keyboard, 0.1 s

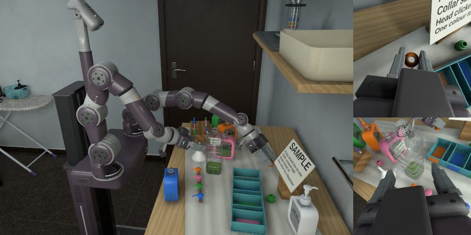R 72 557 1004, 77 50 40, 46 1 -89, 80. L 398 659 1014, 55 68 -49, -66 0 -75, 31. Base. Camera 742, -1 40 92, 100 3 0

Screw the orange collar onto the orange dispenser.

L> r1 x31
